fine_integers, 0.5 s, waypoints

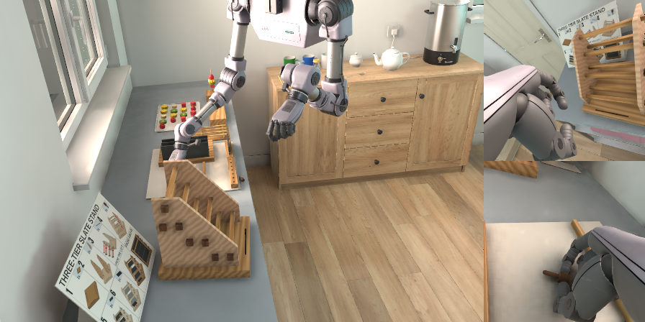R 413 -279 4, -8 22 -97, 99 12 -5, 4, tips 16 32 108, 22 57 109, 5 44 68, -12 41 60, -27 39 54. L 401 276 377, 8 2 -100, -100 0 -8, 11, tips 15 -28 108, 22 -65 109, 5 -44 74, -11 -40 66, -27 -38 59. Base. Camera 1429 1147 1083, -60 -62 -50, -69 72 -6
41294,-27939,443,-19479,-21929,-1641,361,1581,3219,10762,2184,5749,10861,500,4411,6766,-1152,4109,6022,-2739,3877,5438,40117,27641,37719,-21698,21738,-647,1069,1528,-2836,10848,2249,-6451,10913,500,-4358,7379,-1128,-3979,6604,-2707,-3771,5920,0,0,0

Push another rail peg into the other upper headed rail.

41237,-27964,384,-19484,-21922,-1626,508,1581,3120,10761,2184,5851,10865,500,4337,6725,-1154,4107,6031,-2740,3874,5445,40128,27669,37692,-21697,21740,-642,1035,1525,-2842,10847,2196,-6386,10907,500,-4364,7368,-1148,-3968,6525,-2727,-3725,5850,1,-5,1
